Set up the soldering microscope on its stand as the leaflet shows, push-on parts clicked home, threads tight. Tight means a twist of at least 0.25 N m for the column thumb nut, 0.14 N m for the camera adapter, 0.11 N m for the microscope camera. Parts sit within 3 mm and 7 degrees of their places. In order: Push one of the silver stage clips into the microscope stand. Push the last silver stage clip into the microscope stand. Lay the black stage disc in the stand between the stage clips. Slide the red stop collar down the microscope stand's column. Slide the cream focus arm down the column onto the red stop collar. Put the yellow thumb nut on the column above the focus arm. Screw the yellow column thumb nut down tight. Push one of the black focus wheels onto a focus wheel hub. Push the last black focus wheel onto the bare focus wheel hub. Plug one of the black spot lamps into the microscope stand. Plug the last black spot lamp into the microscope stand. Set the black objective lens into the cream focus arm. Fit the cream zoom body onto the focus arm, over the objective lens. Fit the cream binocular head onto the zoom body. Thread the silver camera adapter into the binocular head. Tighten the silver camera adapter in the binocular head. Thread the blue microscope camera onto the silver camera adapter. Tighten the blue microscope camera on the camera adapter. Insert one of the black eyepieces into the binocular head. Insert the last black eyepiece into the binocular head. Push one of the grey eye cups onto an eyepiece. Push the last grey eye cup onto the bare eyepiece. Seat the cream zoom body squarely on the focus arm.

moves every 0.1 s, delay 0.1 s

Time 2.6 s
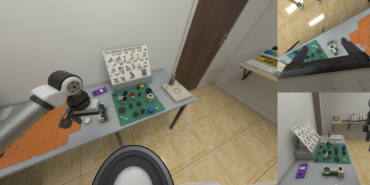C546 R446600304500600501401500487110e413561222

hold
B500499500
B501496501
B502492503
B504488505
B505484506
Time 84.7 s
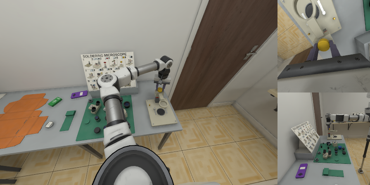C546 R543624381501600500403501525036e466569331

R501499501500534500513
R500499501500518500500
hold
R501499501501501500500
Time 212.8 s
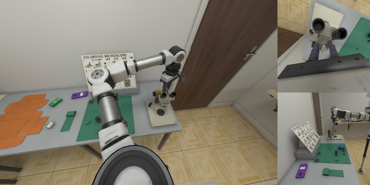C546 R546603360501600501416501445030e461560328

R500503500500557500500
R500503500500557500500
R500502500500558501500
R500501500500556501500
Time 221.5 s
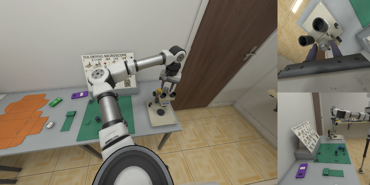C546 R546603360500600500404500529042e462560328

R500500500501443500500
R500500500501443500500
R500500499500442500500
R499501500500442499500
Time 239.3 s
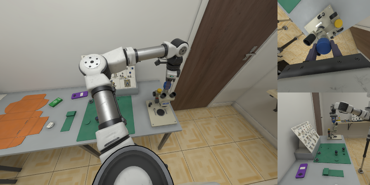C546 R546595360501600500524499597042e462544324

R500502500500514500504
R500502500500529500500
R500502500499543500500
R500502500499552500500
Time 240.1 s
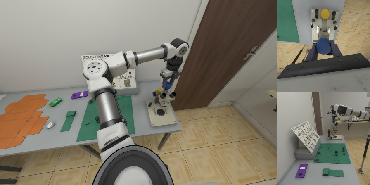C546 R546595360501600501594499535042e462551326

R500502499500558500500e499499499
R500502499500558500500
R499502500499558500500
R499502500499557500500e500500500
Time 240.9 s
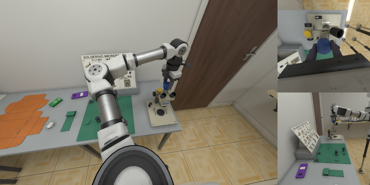C546 R546595360501600500526500403042e462554327

R500502500500557500500
R500502500500557500500e500500500
R499502501500558500500e500496499
R499502501500558500500
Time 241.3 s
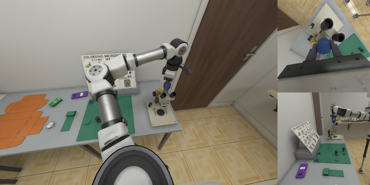C546 R546595359501600500446501416042e462554327

R500502501500557500500e501506502
R500503500500557500500e499498499
R500502500500557500500
R500502500500558500500
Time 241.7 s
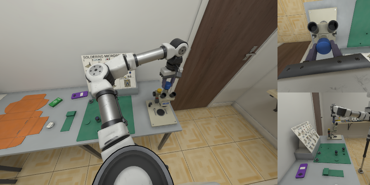C546 R546595359501600500402501483042e462553327

R500502501500558500500e499498499
R500501501500555500500
R500500501500545500500e500500500
R500500501500533500512
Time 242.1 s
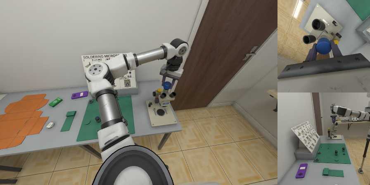C546 R546595360501600500420501560042e462554327

R500500500500518500500
R500500500500507500500
hold
hold
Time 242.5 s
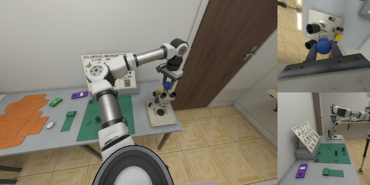C546 R546595360500600500443501582048e462555327

hold
R500500500500497500500
R500500500500486500500
R500500500500472500500
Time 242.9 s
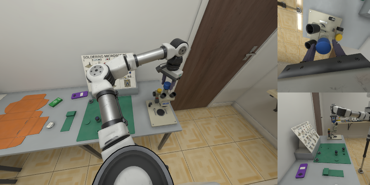C546 R546595360500600500442501582054e462555327

R500500500500458500500
R500501499500448500500
R500501500500443500500
R500500500500443500500
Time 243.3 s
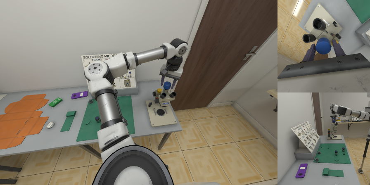C546 R546595360501600500408501538054e462551326

R499500500500443501500
R499500500500443500500
R500500500500442500500
R500500500500442500500e500495498
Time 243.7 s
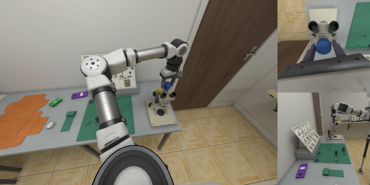C546 R546595360501600500410501457054e462545324

R500500500500443500500e500498499
R500500500500443500500e500505502
R500500500500443501500
R501500500500443500500e500502501
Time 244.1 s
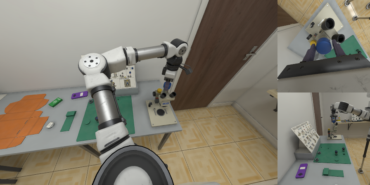C546 R545595360501600500471500404054e462543323

R500500500500443500500e499503501
R499500500500443500500
R500500500500442501500e500501500
R500500500500442501500
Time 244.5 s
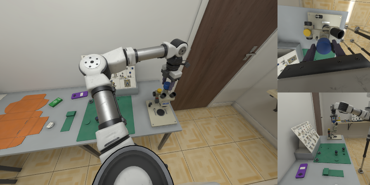C546 R546595359501600500552499414054e462543323

R500500500500443500500e500503501
R500500500501443500500e499502501
R500500500500443500500e500502501
R500500500500445500500e500503501
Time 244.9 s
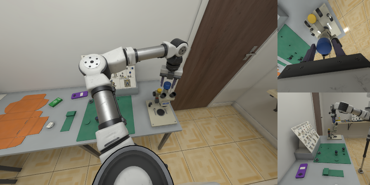C546 R546595359501600500598499481054e462544324

R500500500500454500500
R500500500500467501500
R500500500500482501500
hold
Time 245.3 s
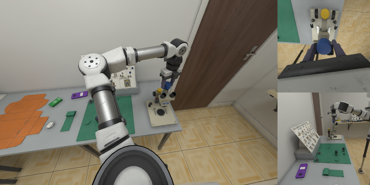C546 R546595360501600500589499546054e462543323

hold
hold
hold
R501500500500500500493
hold
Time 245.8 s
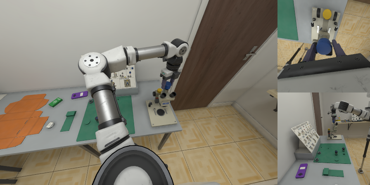C546 R546595360500600500586500550054e462542323

R500500500
hold
R500500500500500500493
R500500500500500500493
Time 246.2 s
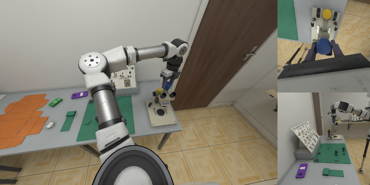C546 R546595360500600500586500551044e462542323

R500500500500500500493
hold
R500500500500502500500
R500500500500514500500
R500501500500528500500
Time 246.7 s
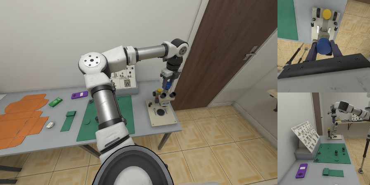C546 R546595360500600500587500550043e462542323

R500502500500542499500e498517506
R500502500500552499500
R500503500500556500500
R500503500500557500500
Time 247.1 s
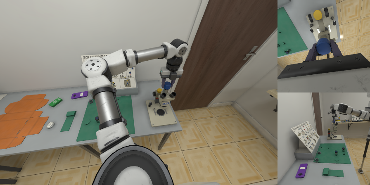C546 R546595360501600500600499496043e462548325

R500502500499557500500
R500502500499558500500
R500502500499558500500e500507502
R500503500500557500500e500500500
